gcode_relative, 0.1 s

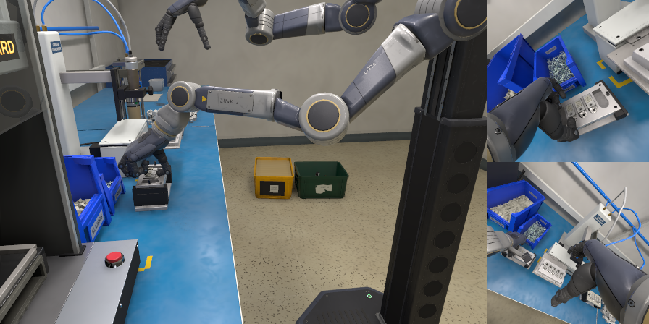R 587 -112 365, 0 0 -100, 100 0 0, 96, tips 15 -12 123, 21 106 124, 4 106 125, -13 107 122, -28 104 102. L 692 44 62, -1 -12 -99, -100 -4 1, 28, tips 17 -16 107, 17 -76 107, 6 -43 72, -10 -41 62, -21 -40 57. Camera 541 852 413, -10 -92 -37, -99 11 -1

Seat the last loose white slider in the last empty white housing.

T2 G91 G1 X0.0 Y0.0 Z0.0 A0.0 B0.0 C0.0 S26.1
